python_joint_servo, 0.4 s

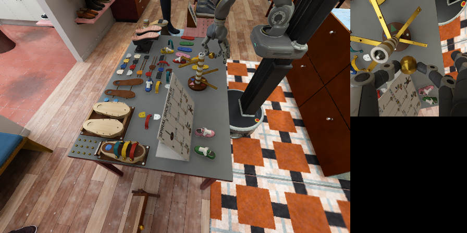R joints 29 32 71 116 -55 68 -113, 461 223 305, 0 0 -100, -91 42 0, 32, tips 0 -30 175, 30 96 176, 0 26 178, -30 95 176. Torso joints 827. Base. Camera 616 1067 858, 6 -54 -84, -100 -8 -1
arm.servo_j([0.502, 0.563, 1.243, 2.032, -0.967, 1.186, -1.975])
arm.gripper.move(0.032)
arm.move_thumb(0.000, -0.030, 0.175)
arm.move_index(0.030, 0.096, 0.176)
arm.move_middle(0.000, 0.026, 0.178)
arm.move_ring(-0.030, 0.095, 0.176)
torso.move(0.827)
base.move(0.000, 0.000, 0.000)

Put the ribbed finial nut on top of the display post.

arm.servo_j([0.584, 0.646, 1.272, 1.910, -1.065, 1.326, -2.492])
arm.gripper.move(0.017)
arm.move_thumb(0.000, -0.017, 0.171)
arm.move_index(0.030, 0.095, 0.176)
arm.move_middle(0.000, 0.006, 0.170)
